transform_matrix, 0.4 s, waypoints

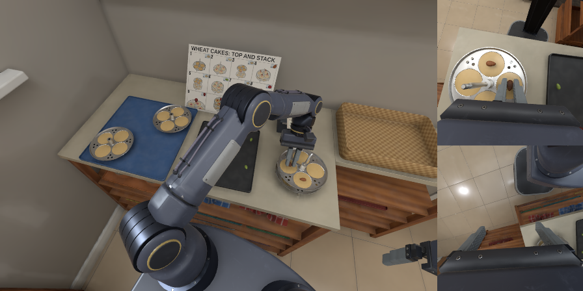R 243 -315 266, 0 0 -100, 0 100 0, 110. L 509 -31 88, -45 -13 -88, -28 96 0, 13. Base. Head 27 54. Camera 38 32 739, 52 27 -81, 45 -89 0
right matrix: -1.000 0.000 -0.002 0.243 0.000 1.000 0.001 -0.315 0.002 0.001 -1.000 0.266; gripper: 0.110
left matrix: -0.850 -0.277 -0.449 0.509 -0.244 0.961 -0.131 -0.031 0.467 -0.002 -0.884 0.088; gripper: 0.013
base: 0.000 0.000 0.000
head: 0.471 0.942

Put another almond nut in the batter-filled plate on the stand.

right matrix: -1.000 0.000 -0.001 0.243 0.000 1.000 0.001 -0.315 0.001 0.001 -1.000 0.266
left matrix: -0.851 -0.268 -0.451 0.510 -0.236 0.963 -0.126 -0.031 0.468 -0.001 -0.884 0.077; gripper: 0.010
